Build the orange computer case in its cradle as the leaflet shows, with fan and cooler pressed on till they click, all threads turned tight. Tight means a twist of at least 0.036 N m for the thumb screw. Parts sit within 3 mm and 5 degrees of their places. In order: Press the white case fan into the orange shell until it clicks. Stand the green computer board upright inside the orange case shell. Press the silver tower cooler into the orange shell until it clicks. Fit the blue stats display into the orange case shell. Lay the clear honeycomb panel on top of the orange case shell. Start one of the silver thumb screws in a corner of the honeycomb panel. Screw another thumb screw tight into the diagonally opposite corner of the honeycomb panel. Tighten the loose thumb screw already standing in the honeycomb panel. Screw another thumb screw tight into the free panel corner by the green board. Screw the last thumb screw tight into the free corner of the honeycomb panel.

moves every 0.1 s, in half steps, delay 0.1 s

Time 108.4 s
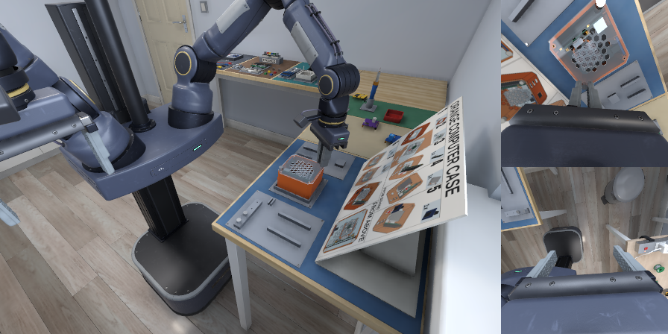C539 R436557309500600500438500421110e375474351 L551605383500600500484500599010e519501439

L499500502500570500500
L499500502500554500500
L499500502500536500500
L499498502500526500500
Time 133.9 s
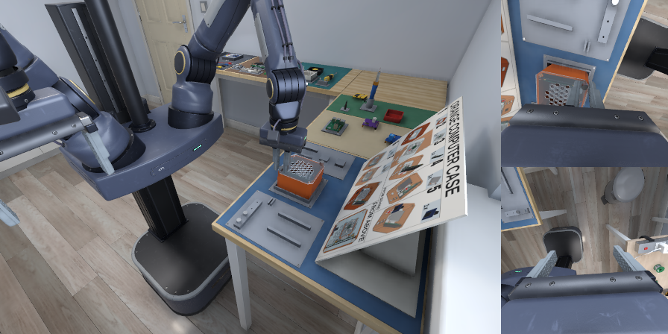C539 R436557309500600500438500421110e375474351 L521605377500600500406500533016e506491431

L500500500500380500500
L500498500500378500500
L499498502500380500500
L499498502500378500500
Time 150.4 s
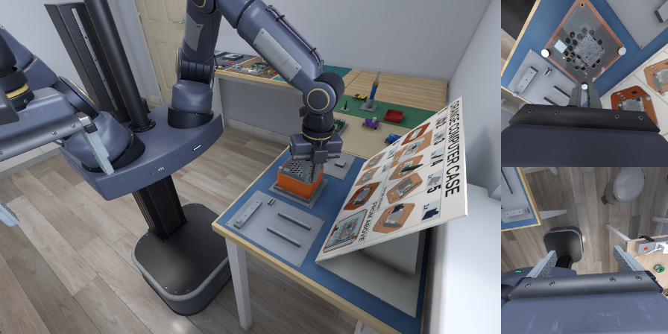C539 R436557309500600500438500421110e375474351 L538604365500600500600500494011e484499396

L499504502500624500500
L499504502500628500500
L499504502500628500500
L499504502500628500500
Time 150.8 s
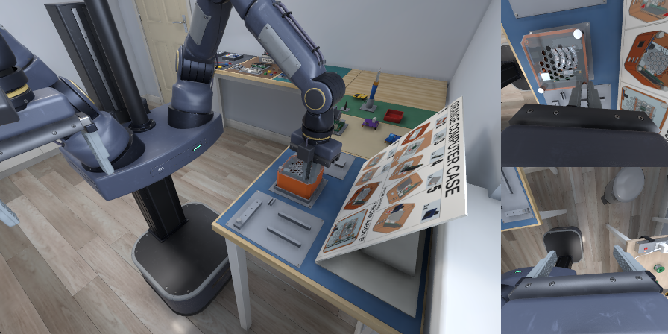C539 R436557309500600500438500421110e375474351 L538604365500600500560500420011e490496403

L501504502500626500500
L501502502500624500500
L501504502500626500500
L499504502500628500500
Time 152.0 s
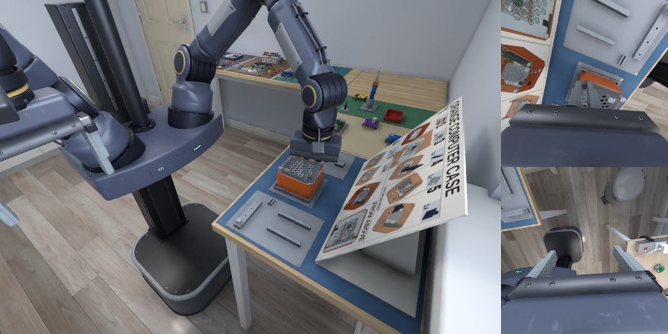C539 R436557309500600500438500421110e375474351 L538604365500600500409500541011e510499422

L501502502500626500500
L501502502500624500500
L499504502500626500500
L499504502500628500500
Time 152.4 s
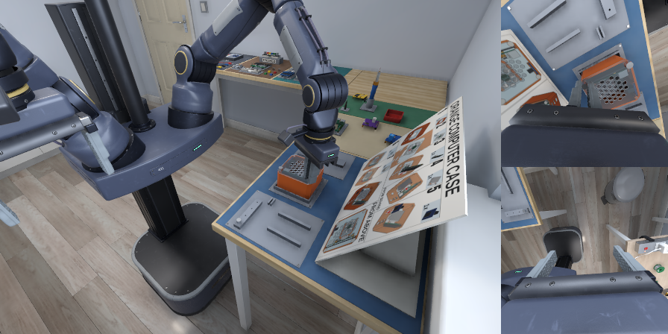C539 R436557309500600500438500421110e375474351 L539604365500600500473500596011e516502426

L499504502500626500500
L499504502500622500500
L499504502500612500500
L499502502500592500510
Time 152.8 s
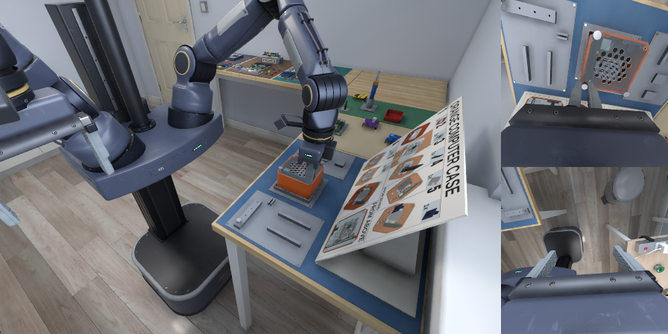C539 R436557309500600500438500421110e375474351 L538604365500600500555500583011e520506430

L499502502500550500505
L499500502500508500500
L499500502498450501500
L499498502498406501500
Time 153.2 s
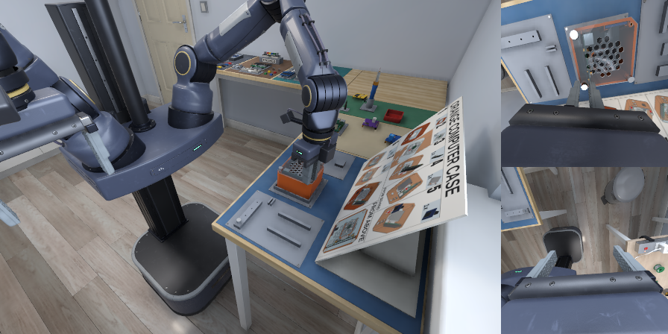C539 R436557309500600500438500421110e375474351 L538605365500600500575500567016e522508432

L499498502500382500500
L498498501500378500500
L500498500500378500500
L499498502500378500500
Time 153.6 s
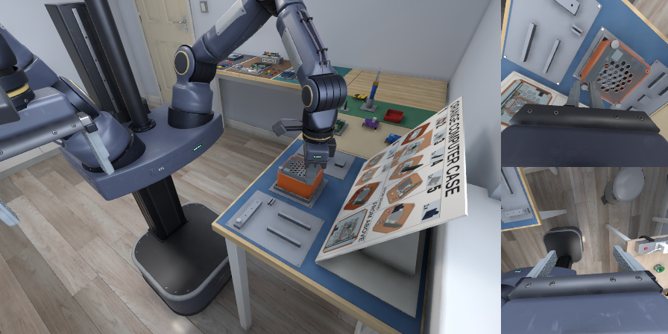C539 R436557309500600500438500421110e375474351 L538605365500600500503500600016e519504429

L499498502500376500500
L499498502500378500500
L501498502500378500500
L500498500500380500500
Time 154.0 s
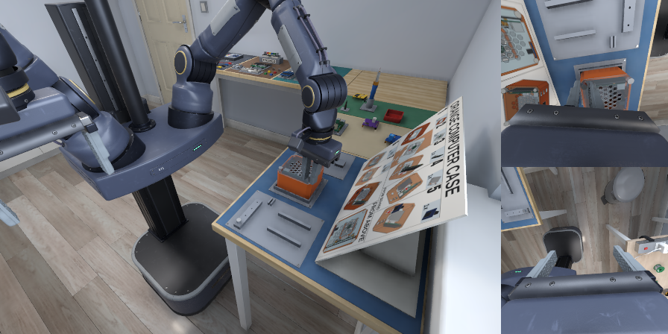C539 R436557309500600500438500421110e375474351 L538605365500600500425500566016e514501424

L498498501500378500500
L499498502500380500500
L499498502500378500500
L499500502500378500500
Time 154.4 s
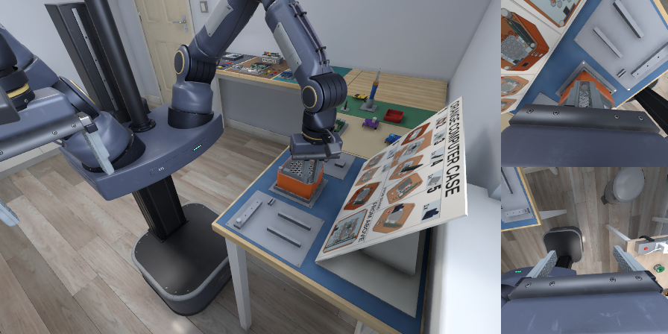C539 R436557309500600500438500421110e375474351 L538605365500600500401500487016e508498420

L498500501500376500500
L499500502500376500500e465494467
L501498502500378500500
L499498502500380500500
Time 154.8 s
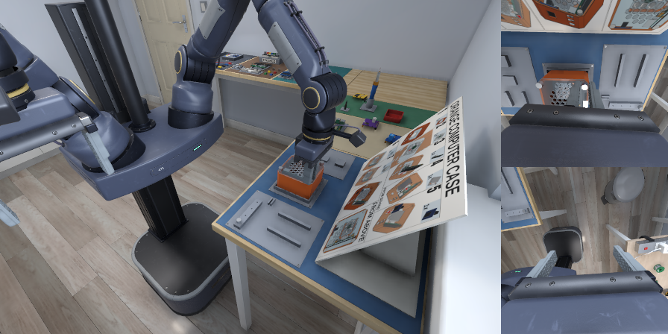C539 R436557309500600500438500421110e375474351 L538605365500600500446500416016e502496414

L498498501500378500500
L499498502500380500500
L501500502500378500500
L501500502500376500500
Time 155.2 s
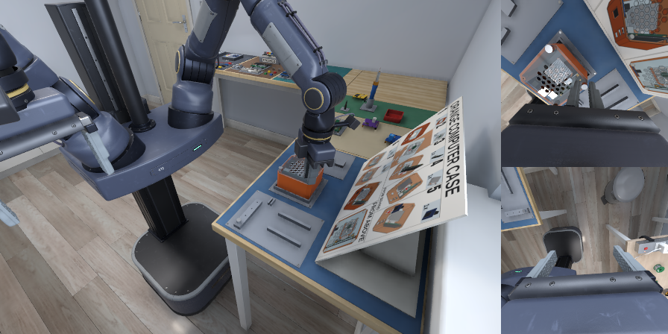C539 R436557309500600500438500421110e375474351 L538605365500600500528500404016e495496407

L498498501500376500500
L499498502500378500500
L499498502499378498500
L499500502499380498500
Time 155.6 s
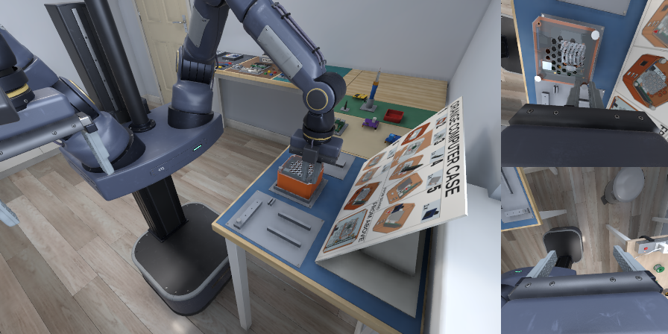C539 R436557309500600500438500421110e375474351 L538605365500600500592501460016e489497401

L499500502500378500500
L499500502500380500500
L501500502500378500500
L499498502500384500492
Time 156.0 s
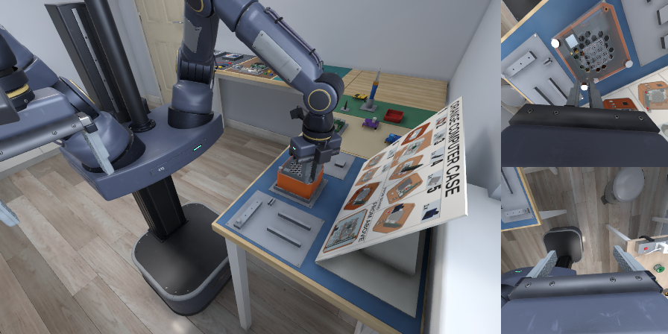C539 R436557309500600500438500421110e375474351 L538605365500600500590500544016e482500394

L501498502500418500500
L499498502500454500500
hold
L499500502
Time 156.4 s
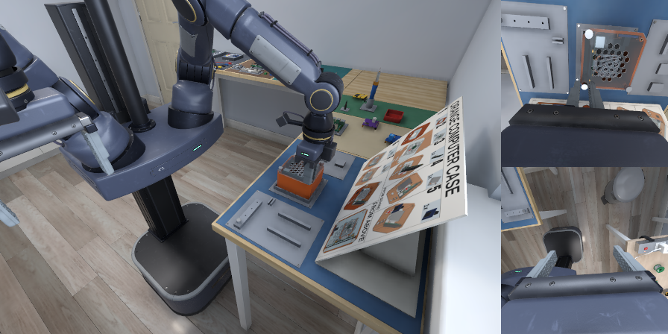C539 R436557309500600500438500421110e375474351 L538604365500600500557500582011e478503390

L501500502500500500500
hold
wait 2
L499500502499518498500
L499500502499540498500
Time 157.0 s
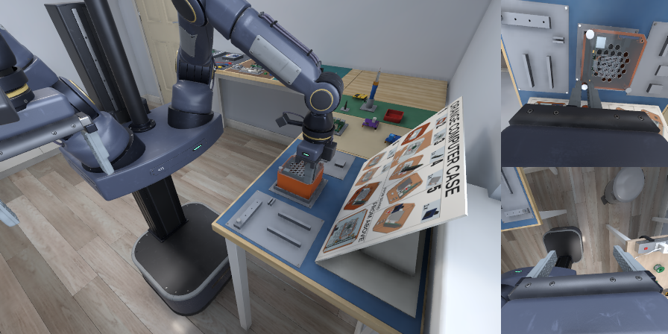C539 R436557309500600500438500421110e375474351 L538604365500600500557500582011e478503390

L499500502500576500500
L499500502500606500500
L499500502500622500500
L499500502500622500500
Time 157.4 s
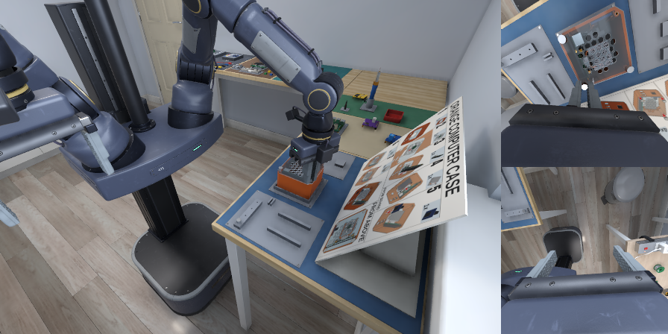C539 R436557309500600500438500421110e375474351 L538605365500600500593499536011e481500394

L499500502501622502500
L499500502501624502500
L499500502500624500500
L499500502498624501500
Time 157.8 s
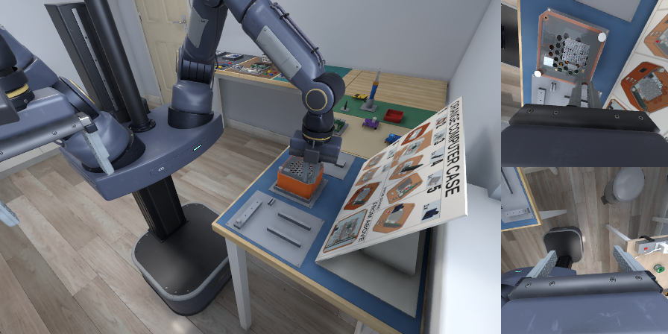C539 R436557309500600500438500421110e375474351 L538605365500600501588500452011e488497400

L499500502499622502500
L499500502501624502500
L499500502500624500500
L499500502500624500500
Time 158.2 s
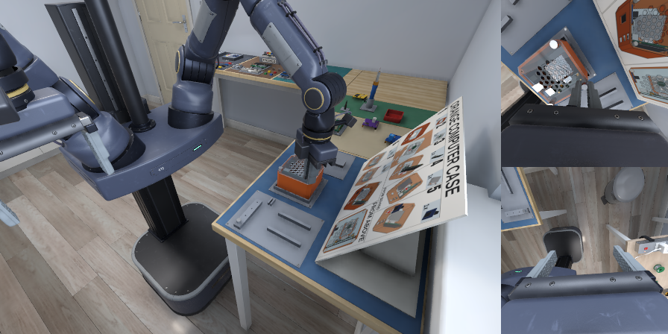C539 R436557309500600500438500421110e375474351 L538605365500600500519500402011e495496407

L501500502500624500500e528504525
L501500502500624500500
L501500502500624500500
L499500502500624500500
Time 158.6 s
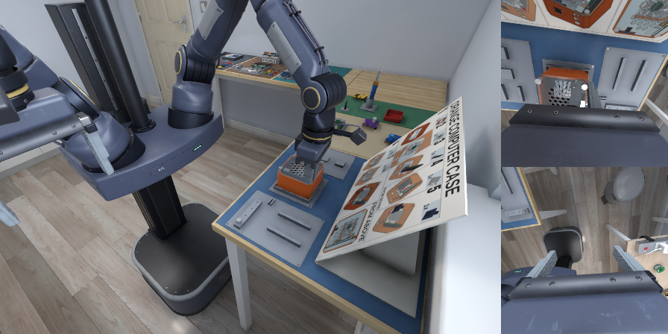C539 R436557309500600500438500421110e375474351 L538605365500600500437500422011e501496413

L499500502500626500500
L499500502500622500500
L499500502500626500500
L499500502500624500500
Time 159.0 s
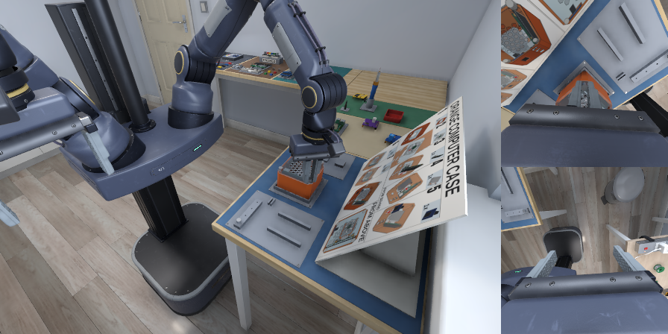C539 R436557309500600500438500421110e375474351 L538605365500600500400500499011e507498419

L499500502500624500500
L499500502500622500500
L499500502500626500500
L501500502500624500500
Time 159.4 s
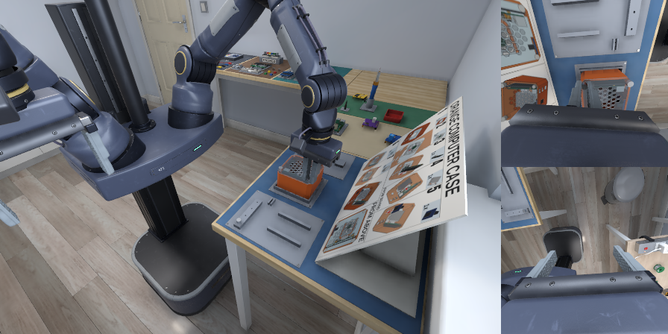C539 R436557309500600500438500421110e375474351 L538605365500600500436500577011e513500424

L498500501500622500500
L498500501500622500500
L498500501500624500500
L501500502500622500500
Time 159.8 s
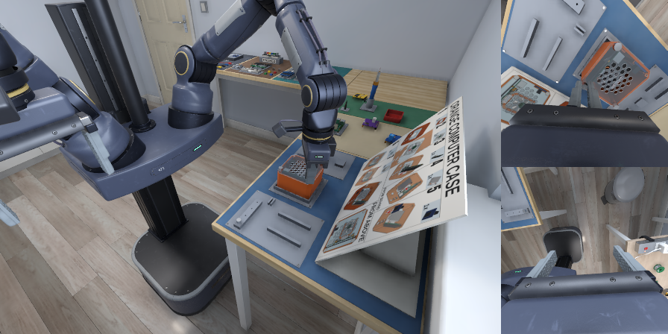C539 R436557309500600500438500421110e375474351 L538605365500600500518500598011e518504428

L499500502500608500500
L499500502500588500505
L499500502500548500500
L499500502500506500500
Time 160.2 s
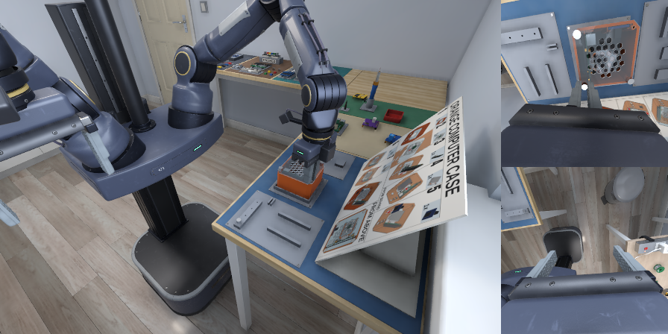C539 R436557309500600500438500421110e375474351 L538605365500600500577500564011e522508432

L499500502500448500500
L499500502500404500500
L498498501498384501500
L500496500498378501500
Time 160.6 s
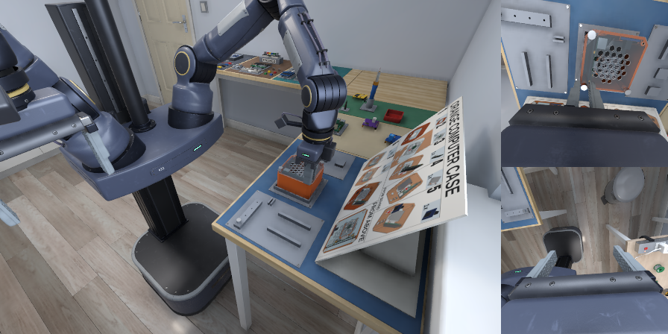C539 R436557309500600500438500421110e375474351 L538605365500600500544500590016e521507431

L500498500500380500500
L498498501500376500500
L498498501500378500500
L499498502500376500500
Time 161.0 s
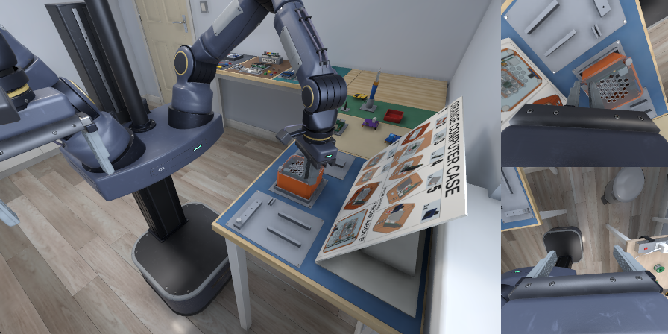C539 R436557309500600500438500421110e375474351 L538605365500600500461500592016e516503427

L501498502500378500500
L501498502500380500500
L499498502500378500500
L498498501500380500500
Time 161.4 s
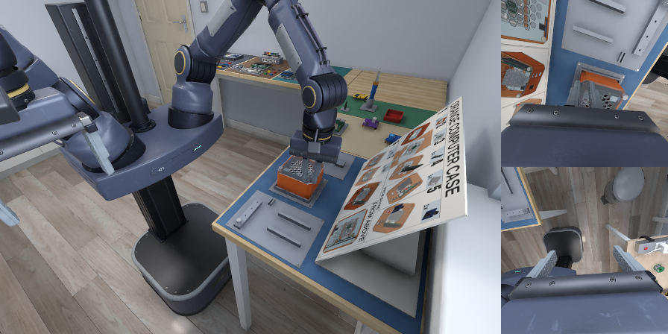C539 R436557309500600500438500421110e375474351 L539605365500600500404500529016e511499422

L498498501500380500500
L499500502500376500500
L499500502500378500500
L499500502500380500500
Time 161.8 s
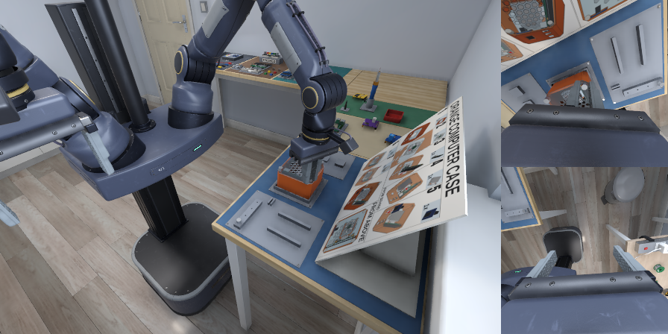C539 R436557309500600500438500421110e375474351 L538605365500600500416500446016e505497417

L501498502500378500500
L501498502500380500500
L499498502500378500500
L498498501498378501500
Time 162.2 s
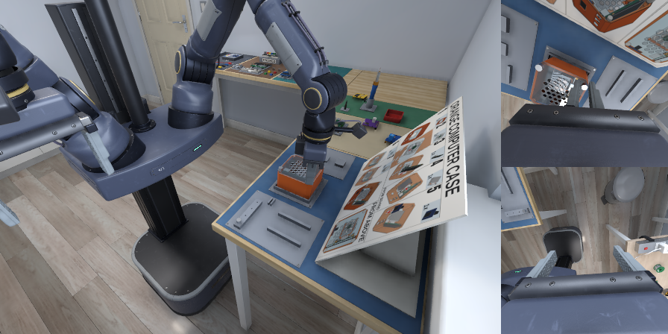C539 R436557309500600500438500421110e375474351 L539605365500600500485500401016e499496411

L499500502498378501500
L499500502500378500500
L499498502500378500500
L498498501500376500500
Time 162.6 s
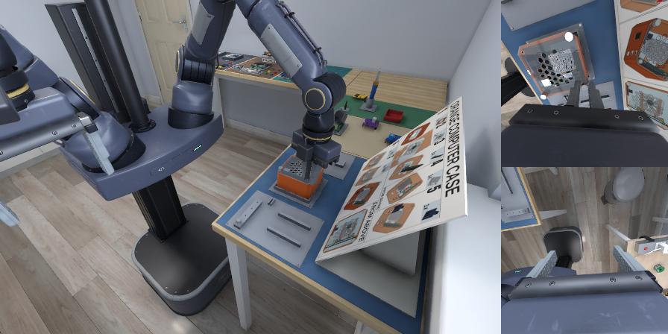C539 R436557309500600500438500421110e375474351 L538605365500600500566500425016e493496405

L499500502500378500500
L501500502500378500500
L501498502500378500500
L499498502500378500500
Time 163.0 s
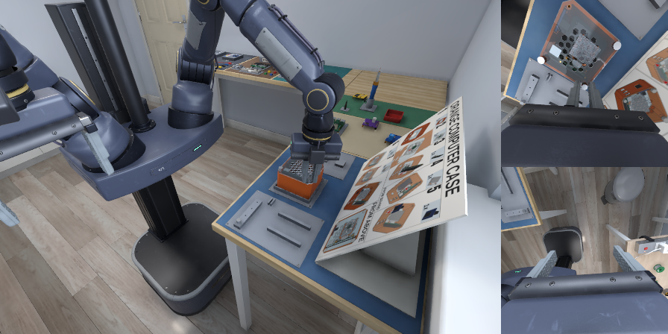C539 R436557309500600500438500421110e375474351 L538605365500600500600500501016e486498398

L499498502500376500500
L499500502500386500492
L501500502500418500500e475520472
L501498502500456500500
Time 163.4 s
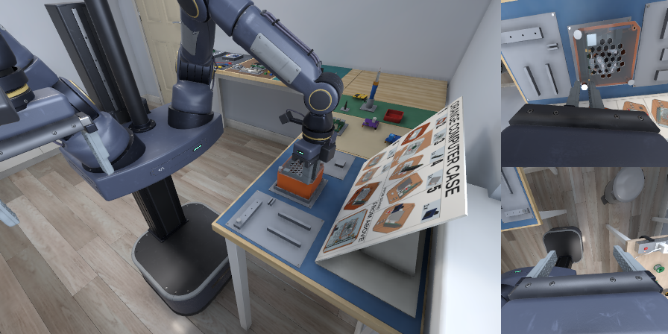C539 R436557309500600500438500421110e375474351 L538605365500600500566500575016e479502392

L501498502500482500500
hold
hold
hold
